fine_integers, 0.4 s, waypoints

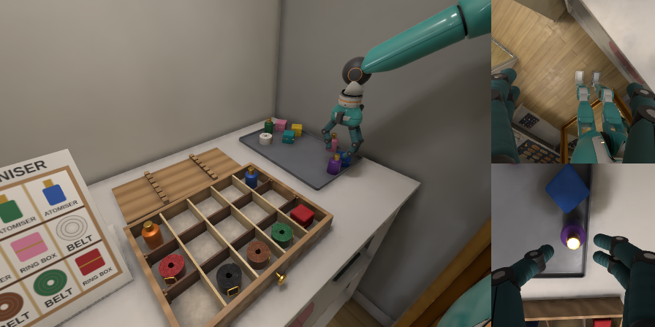R 157 -626 940, -1 1 -100, -78 63 1, 47, tips 0 -32 146, 12 32 147, -12 32 146. L 465 201 1062, 1 0 -100, 0 -100 0, 126, tips 0 75 145, 12 -74 147, -12 -74 147. Base. Camera 339 27 1323, 15 -80 -58, -98 -17 -2
15730,-62594,93968,13481,-28325,-225,4708,0,-3213,14562,1151,3204,14653,-1152,3207,14645,46541,20064,106229,31406,15,98,12610,0,7515,14544,1152,-7409,14653,-1152,-7409,14653,0,0,0

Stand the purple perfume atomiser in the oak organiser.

15659,-62644,89484,13358,-28384,-225,4759,0,-3209,14561,1152,3176,14651,-1152,3179,14644,46542,20066,106226,31406,17,97,12610,0,7516,14543,1152,-7410,14652,-1151,-7410,14652,-8,2,-1
